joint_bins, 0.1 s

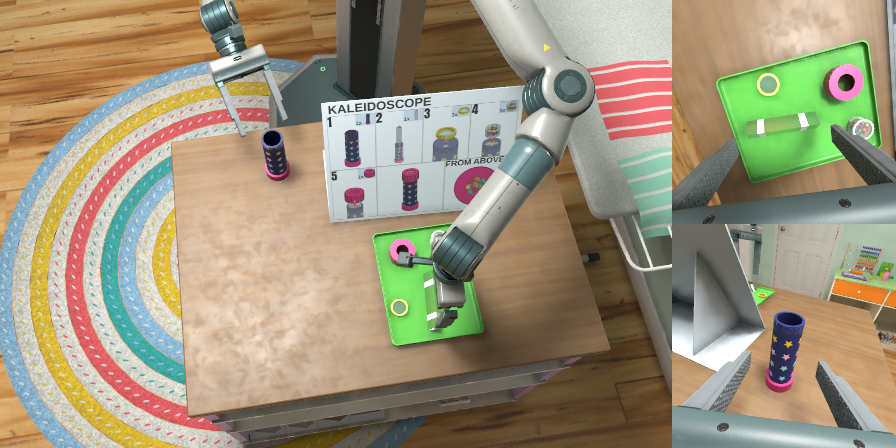R joints 8 16 -47 117 -144 46 -18, 452 133 112, 36 83 -42, 92 -40 0, 90. L joints 27 69 -34 75 -105 83 -48, 484 674 86, -5 -4 -100, -71 -70 6, 128. Torso joints 814. Base. Camera 929 808 1395, -29 -28 -92, -67 74 -1

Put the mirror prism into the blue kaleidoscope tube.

128 127 128 126 128 128 128 179 127 127 128 127 127 127 127 255 128 128 128 128
